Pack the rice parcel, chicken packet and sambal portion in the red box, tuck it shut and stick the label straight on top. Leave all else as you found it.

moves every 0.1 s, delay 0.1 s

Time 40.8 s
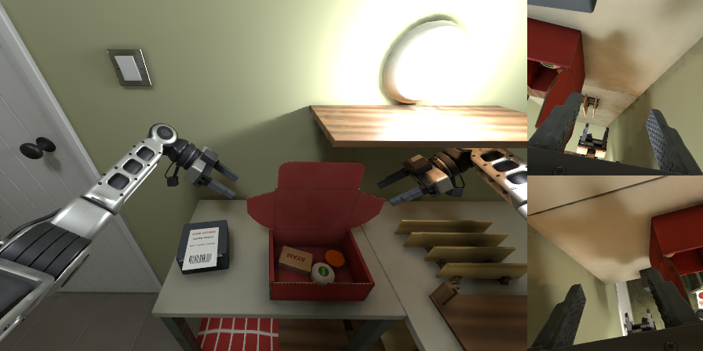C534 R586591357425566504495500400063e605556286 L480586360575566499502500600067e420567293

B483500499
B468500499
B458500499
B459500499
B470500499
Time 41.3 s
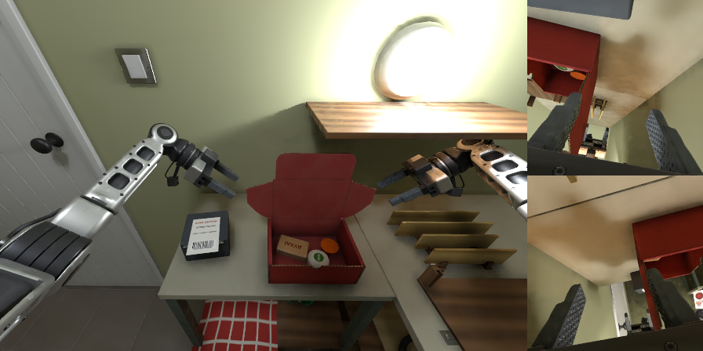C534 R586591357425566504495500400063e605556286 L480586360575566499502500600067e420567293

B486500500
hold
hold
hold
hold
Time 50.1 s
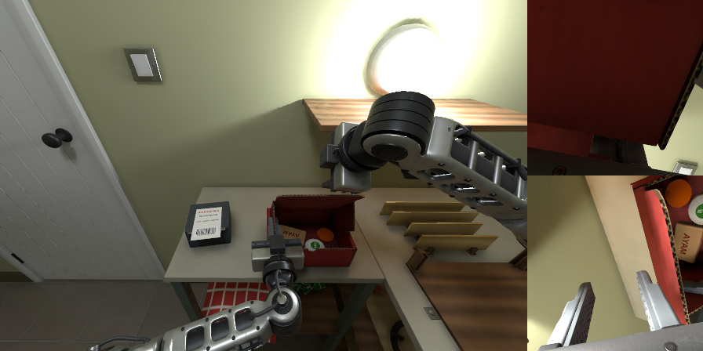C534 R533563340498575566493566425044e600554290 L506601342496503600400504496002e440602264

R497513482496499497500e504488500
R500517484496500500500e508493496
R500519486495500500500e507495496
R500521489494500500500e504501497
R500524493493500500500
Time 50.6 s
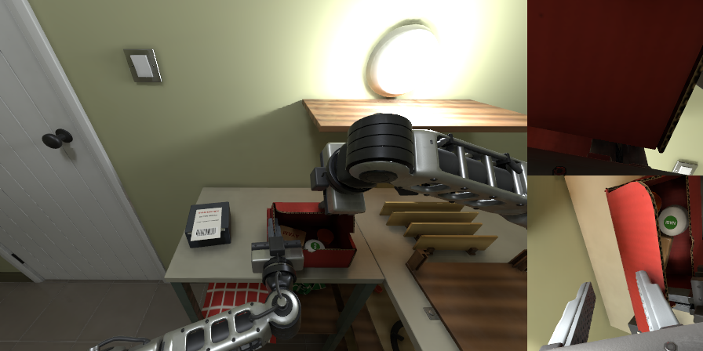C534 R531571332501580560499560420043e600547293 L506601342496502600400504496002e440603264

R500525497494500500500
R500524501494500500500
R501523506494500500500
R501522509494499500500
R501519512494500500500
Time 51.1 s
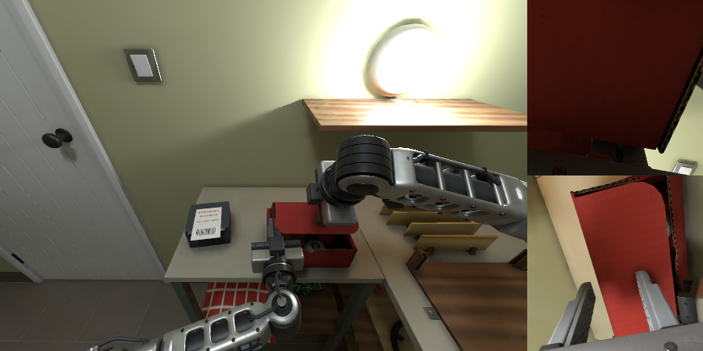C534 R531582333501585552499552415043e600551292 L506601342496502600400504496002e440603264

R500515513495500500500
R500509509
R500504504499500501500
hold
hold
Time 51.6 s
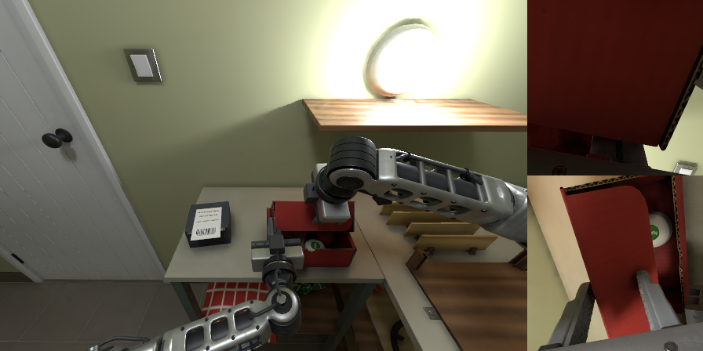C534 R531587336501589546499546411044e599553292 L506601342496504600400504496002e440602264

L500500500500500500514
hold
hold
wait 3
L500501498
L500500490
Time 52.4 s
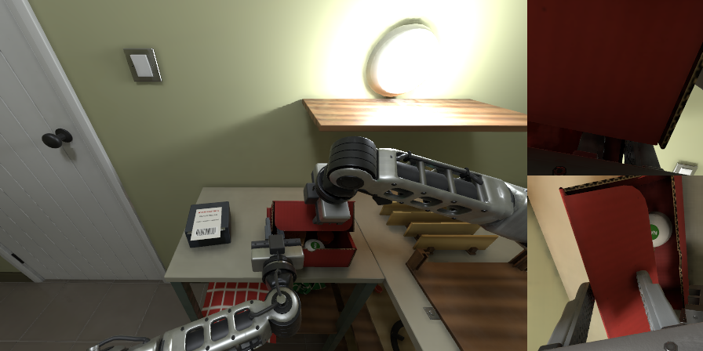C534 R531587336500589546499546411044e599553292 L506601342496504600400504496016e440603264

R501502501501500500500 L501499481
R501505499505500500500 L500499470500501503500
R500509496510501500500 L498499464500502508500e487505488
R500512494513501500500 L488497473500505518500e474499496
R500514493514500500500 L478496486500508526500e461492502
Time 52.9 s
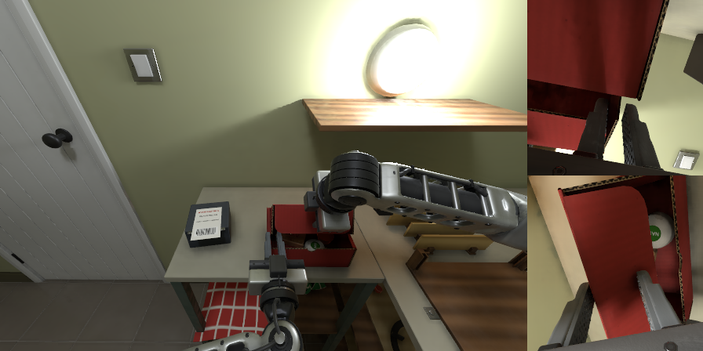C534 R531589335501583555499555417045e600554291 L505600328499504600400495499016e436605259

R500516493515500500500 L472497494500509529500e454486504
R500516494515500500500 L470499497500509530500e453482504
R500516495515500500500 L469501499500509530500e453478504
R500515495514500500500 L468503500500509529500e454475502
R500513491 L469506500500509529500e457472500
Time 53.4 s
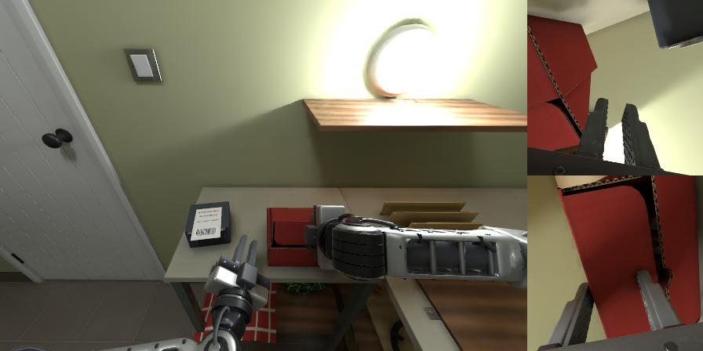C534 R531597331502565576499576435045e602562286 L489599325514507599420443515016e413597261

R500512487500500500500 L470507500500509529500e461470499
R500513487496500500500 L471508500500509529500
R500516488495500500500 L471508500500509529500
R500517491495500500500 L470508501500509529500
R500517495495500500500 L471508501500508527500
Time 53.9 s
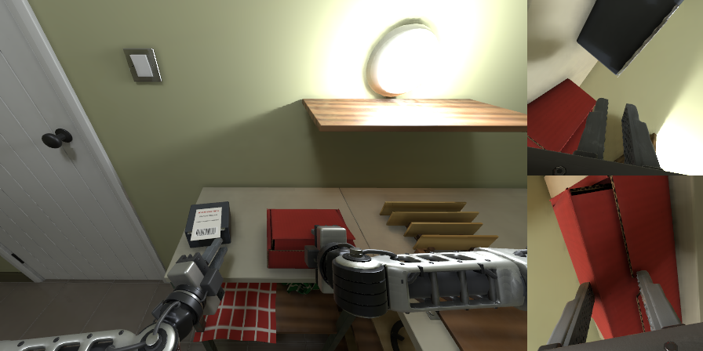C534 R531604325502566575499575434045e603567283 L472604325524518595466409526016e391581259

R500516497496500500500 L477506500500506521500
R500514498497500500500 L484504500500504514500
R500509499 L492502500499502507500
L497500500
L500500500500500500500
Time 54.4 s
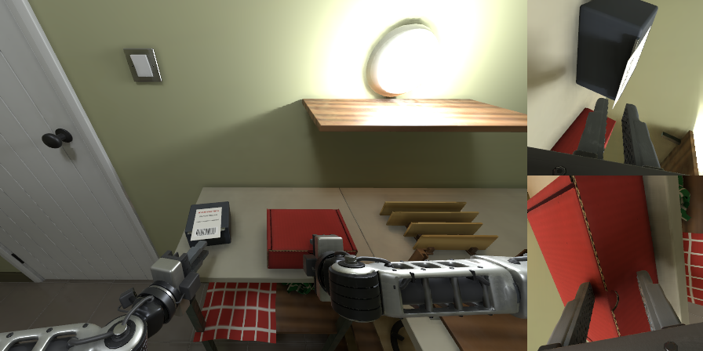C534 R531610323502569572499572431045e602569282 L463606325526526593496404528016e382570256

hold
R500499500499500500500 L500500500500500500519
R500490498494500500500
R501480498489499500500 L500500502
R503469501487496501500 L499500508
R506464507487491501500 L498500515e501496508
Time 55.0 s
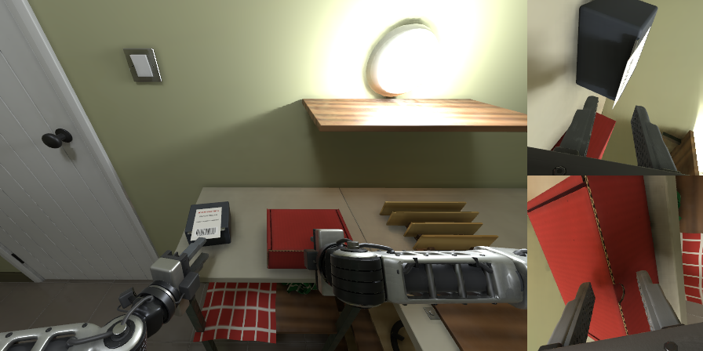C534 R531606323501575566500566425044e603566283 L463606325526526593496404528035e382570256

R509473518495484502500 L497500517
R512485528505479503500 L497500516
R514489531509476504500 L498499515
R514490531510476504500 L499499513
R514490532510476504500 L499500507
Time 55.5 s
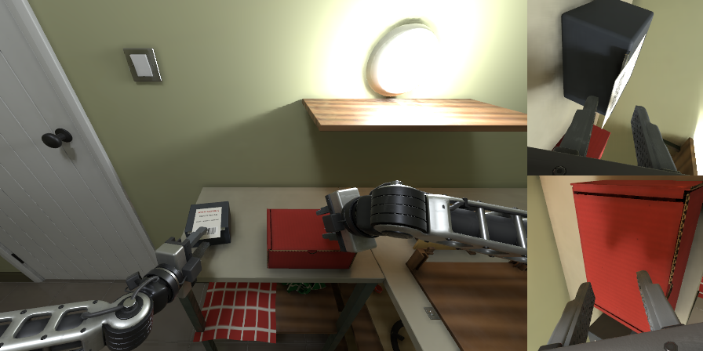C534 R537593333479577560522563426044e615553274 L462606334526526593496404527035e383568259

R514491530510477504500
R512491525509481503500
R510494518507485502500
R506497510504492501500
R502499503
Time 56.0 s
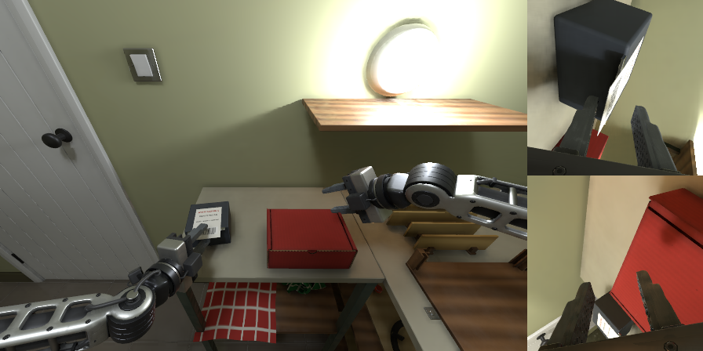C534 R543588348451565558542576450044e621548265 L462606336526526593496404528035e383568260

hold
R499500500500500500500
L500500500500500500465
hold
hold
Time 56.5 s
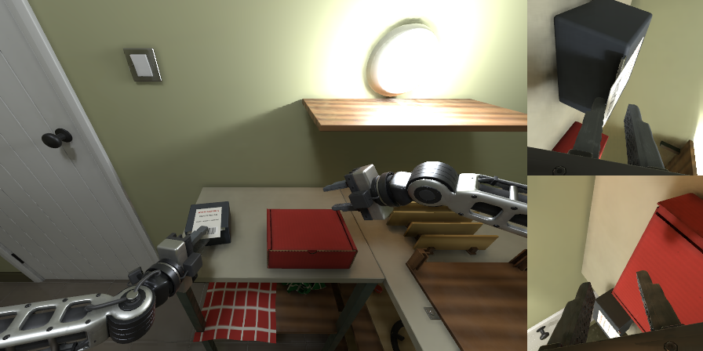C534 R544588349450564558542577452044e621548265 L461606336526526593496404528006e383568260

hold
hold
hold
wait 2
L500498500
L500489500
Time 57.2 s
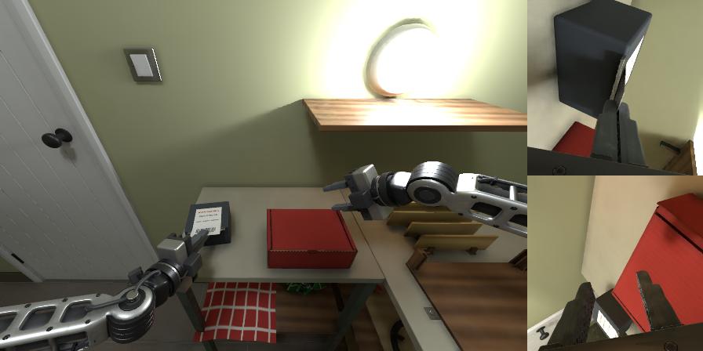C534 R544588349450564558543576452044e621548265 L461606336526526593496404528000e383568260

L501478499
L505468498
L511462498e499487510
L527471498500502500500e511496522
L543484499500503500500
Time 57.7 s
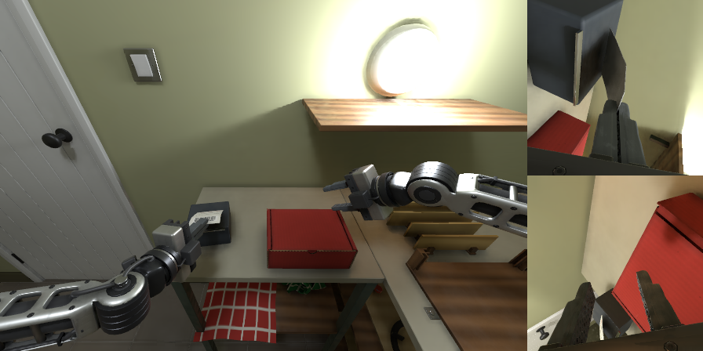C534 R544588349450564558543576452044e621548265 L464592335526526593496404528000e382563262

L552494500500503500500
L555498500501504500500
L556500499501504500500e544517531
L555501499500504500500e547513529
Re501497500 L555501499500504500500e548512524
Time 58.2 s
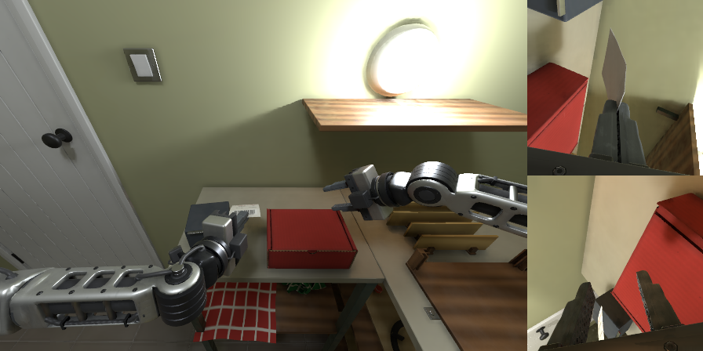C534 R544588349450565558543576452044e621548265 L492588334532525591498404527000e402572280

L555501499500504500500e549511519
L554501499500503500500e549508515
L551501499500503500500e546505512
L541500499500503500500
L529500500500503500500
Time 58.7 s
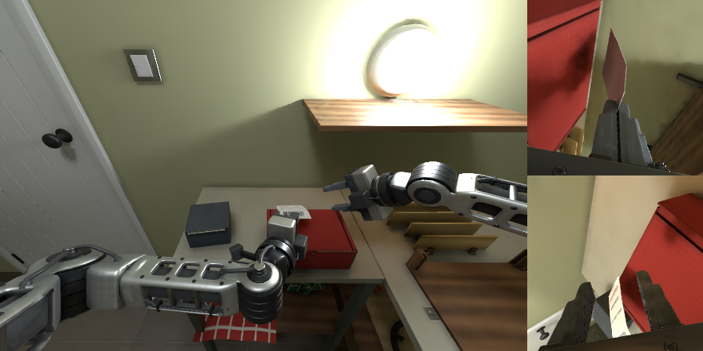C534 R544588349450564558543576452044e621547265 L524589334538525589500404527000e432577290

R500500500 L515500500
hold
hold
hold
L501506500500499500500
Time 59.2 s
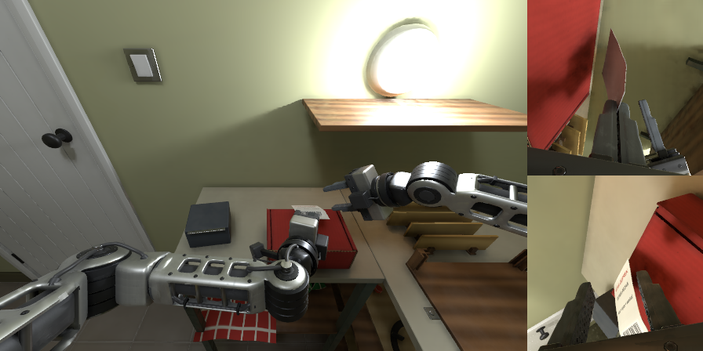C534 R544588349450564558543576452044e621547265 L530589334540525588501404527000e436578291

L501513499499498500500
L501515496496498499500
R498500500 L500514494493499499500
R490503503 L500514494491500500500
R479507506 L500515494490500500500
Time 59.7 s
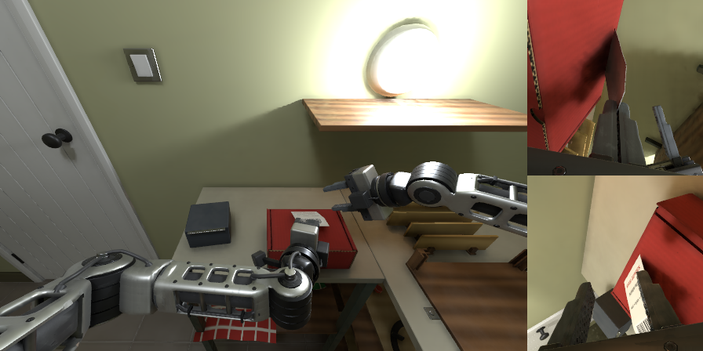C534 R544588349450564558543576452044e621547266 L530595332538530587499406533000e437580289

R467512509 L500514495490500500500
R460516510 L500512496492500500500
R470520507 L500507498495500500500
R485523503
R496518501
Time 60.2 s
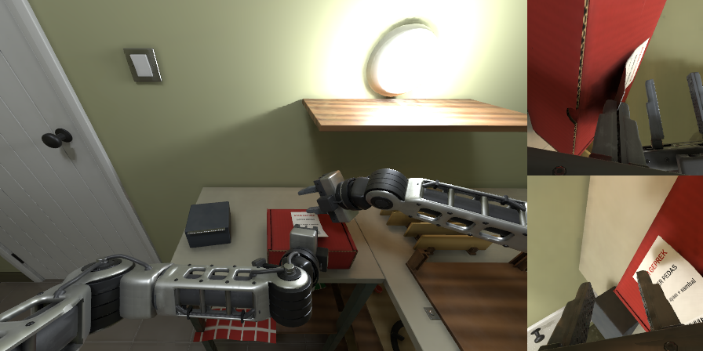C534 R527597353450565558543576451044e612556278 L530601330538543582499412547000e437582288

R500512500
hold
hold
L500500500500500500516
hold
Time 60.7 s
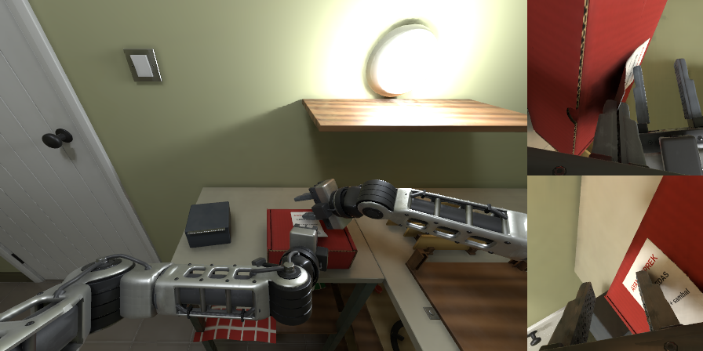C534 R526600353450564558542577452043e611557278 L530601330538543582499412547000e437582288

hold
hold
hold
hold
L499499499
L496496492e496497502
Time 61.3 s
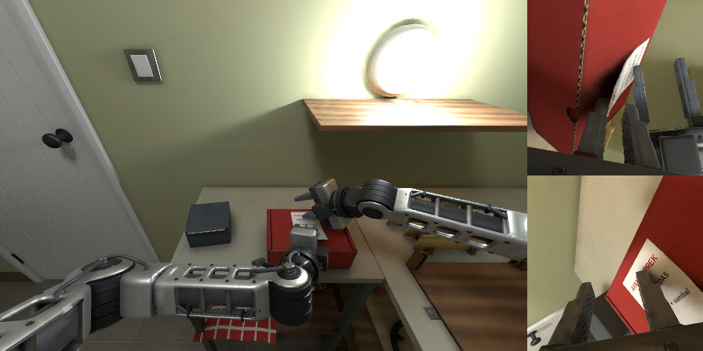C534 R526600353450564558542577452043e611557278 L530601330538543582499412547016e437582288

L491491485
R500500500 L484480485
R500496497 L477471489
R500494489 L472464498
R501494482 L469459506
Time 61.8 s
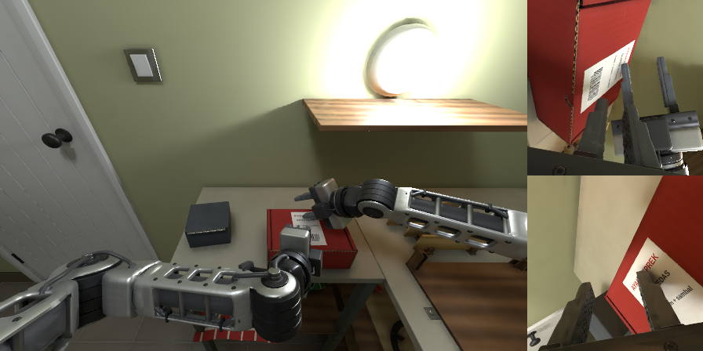C534 R526599353450565558543576451044e611557278 L523593323538543582499412547016e431579288

R500500480 L469458509
R500505483 L470460509e473475505
R500507491 L476468507
R500507497 L484478505
R500505500 L492489503
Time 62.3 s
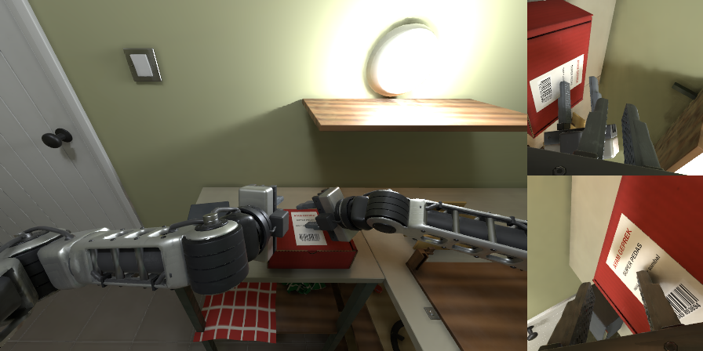C534 R527600344450564558542576452044e615557274 L507571327538543582500412547016e417568291

hold
R500499499
R500495496
R499493489 L500500500
R500494481
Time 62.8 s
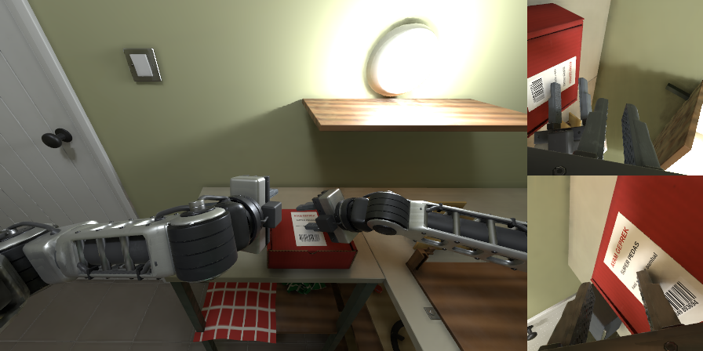C534 R526600343450565558543576451044e615557273 L505569328538543582500412547016e416566291

R500500480
R500505483
R500508491
R500509497
hold
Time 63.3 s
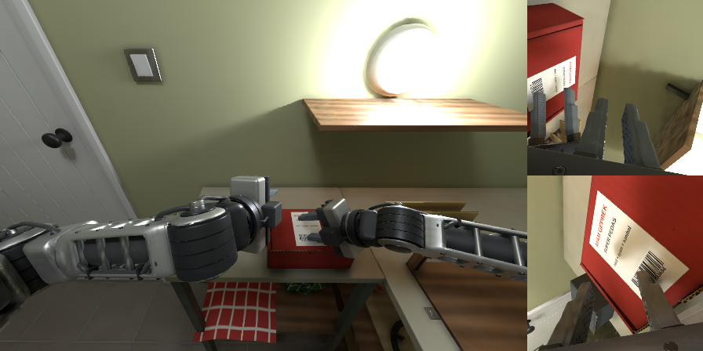C534 R526600335450564558543577452044e617557269 L505569328538543582499412547016e416566291

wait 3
L500500501
hold
L500500501
hold
hold
R501494498 L499500500500500500540
R505484496 L499500500500500500540
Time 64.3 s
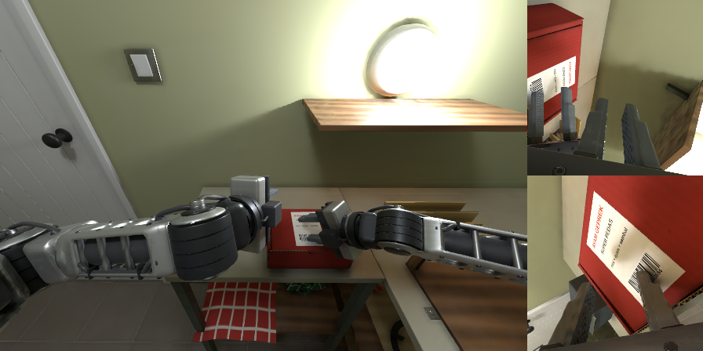C534 R526601335450564558543577452043e617557269 L505569328538543582499412547016e416566291

R513471495 L500500500500500500540
R522464495 L501500500500500500511
R529462497
R532463499
R533465499
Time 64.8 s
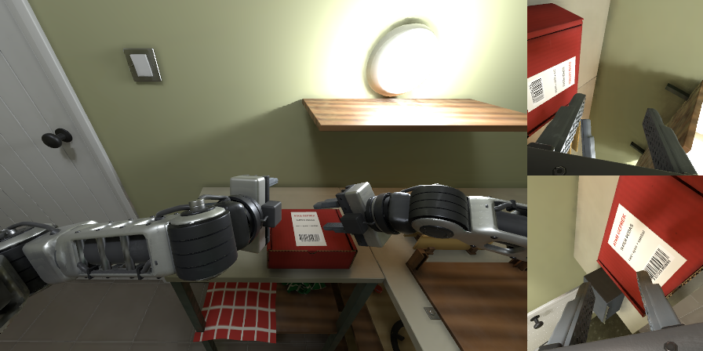C534 R536585332450564558543576452044e623547261 L505569328538543582499412547060e415566291

R532467499
R525474500
R517483500
R509491500
hold
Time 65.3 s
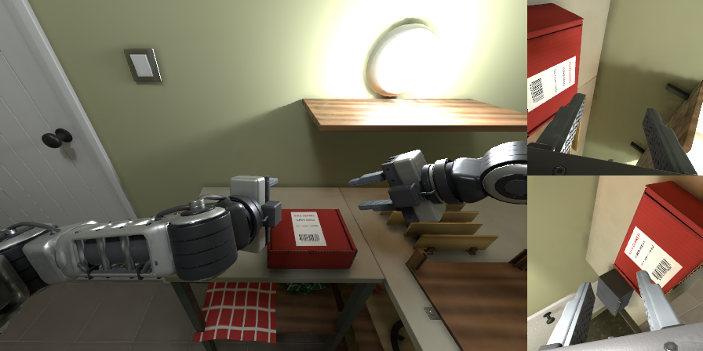C534 R551570332450564558543576452044e628539248 L505569328538543582499412547060e415566291

hold
hold
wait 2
R500501501
hold
hold
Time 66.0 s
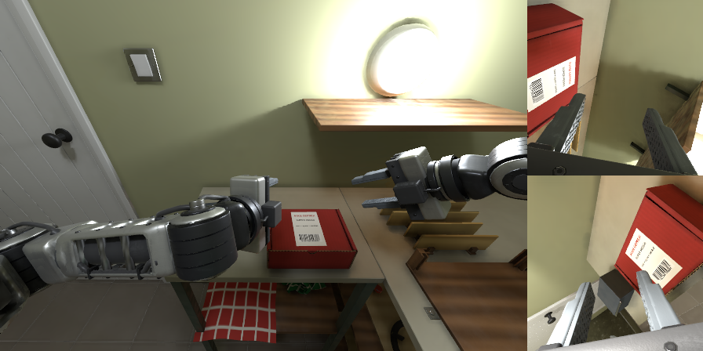C534 R551569332450564558543576452044e628538247 L505569328538543582499412547060e415566291

hold
hold
hold
hold
hold
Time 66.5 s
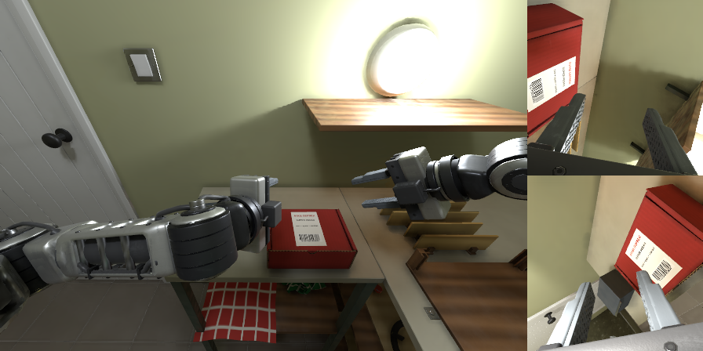C534 R551569332450564558543576452044e628538247 L505569328538543582499412547060e415566291

hold
hold
hold
hold
hold
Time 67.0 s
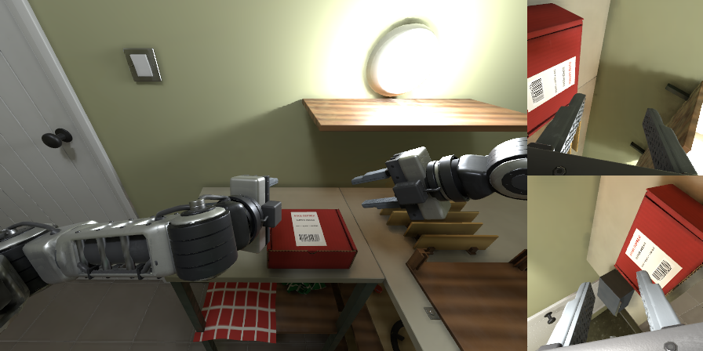C534 R551569332450564558543576452044e628538247 L505569328538543582499412547060e415566291

done
